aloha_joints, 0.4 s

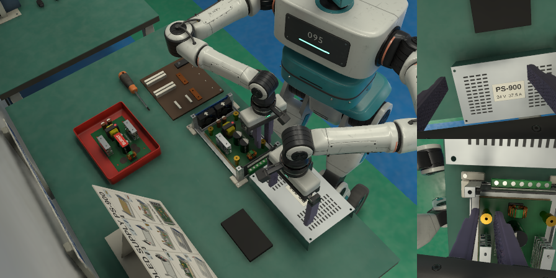R joints 87 19 -90 113 -93 90 -155, 348 -24 51, 0 0 -100, 94 -35 0, 24. L joints 111 34 -103 83 -73 91 -147, 519 191 168, 0 0 -100, -25 -97 0, 128. Torso joints 301. Base. Camera 1035 475 1267, -40 -43 -81, -65 75 -8
[1.931, 0.594, -1.798, 1.452, -1.273, 1.590, -2.568, 1.00, 1.511, 0.338, -1.565, 1.978, -1.629, 1.578, -2.712, 0.19, 0.301, 0.000, 0.000, 0.000]

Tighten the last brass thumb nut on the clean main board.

[1.931, 0.594, -1.798, 1.452, -1.273, 1.590, -2.567, 1.00, 1.514, 0.335, -1.569, 1.978, -1.627, 1.578, -2.923, 0.00, 0.301, 0.000, 0.000, 0.000]
